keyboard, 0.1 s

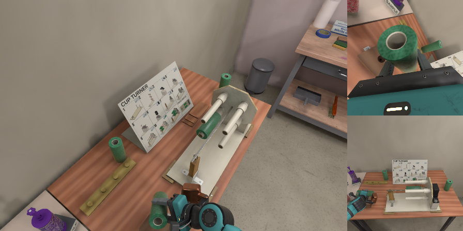R -41 786 242, -79 54 29, -28 -74 62, 54. Base. Camera 948, 1 76 65, 100 -2 0

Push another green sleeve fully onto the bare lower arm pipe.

> d28 r2 w7 i4 e3 x1
